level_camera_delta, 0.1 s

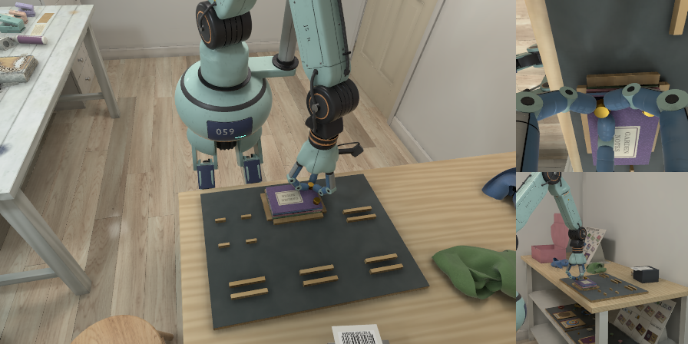R 153 575 509, 0 100 1, -37 0 -93, 14, tips 0 -15 132, 14 3 133, -10 11 132. Base. Camera 615, 3 72 69, 100 -4 0

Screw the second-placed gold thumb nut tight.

R500500500500458500507t500496500i503502500m496501500 B500500500
